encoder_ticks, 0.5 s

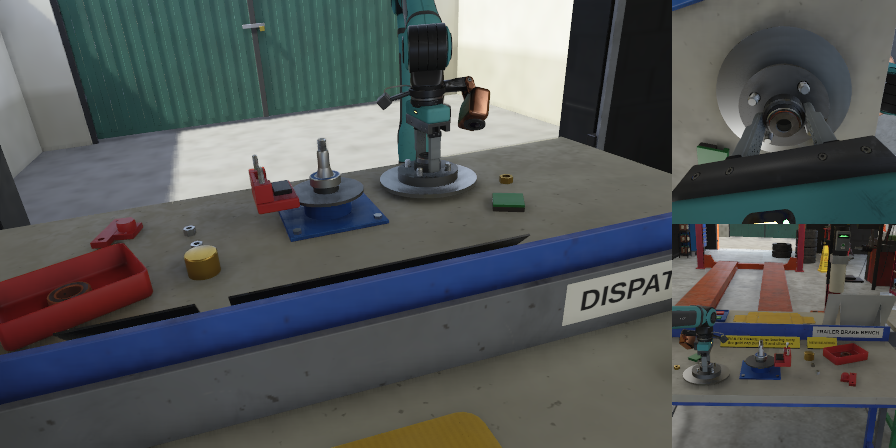R joints 32 -21 126 0 75 -110, 377 -200 49, 0 0 -100, -98 21 0, 53. Camera 1168 -785 371, -82 38 -42, 45 89 -8
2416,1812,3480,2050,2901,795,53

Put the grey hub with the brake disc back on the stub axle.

2425,1807,3420,2050,2966,786,44
